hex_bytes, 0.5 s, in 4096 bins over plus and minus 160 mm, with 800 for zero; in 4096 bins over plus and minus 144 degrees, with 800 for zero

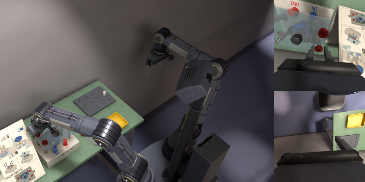R 253 1223 1398, 0 100 0, -74 0 -67, 110. L -301 1333 990, -24 95 19, -63 0 -78, 32. Base. Camera 1479, 9 71 70, 99 -12 0

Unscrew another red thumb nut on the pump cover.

7FF7FA8028008008000007FB7EF8027D4800773FF2800800800
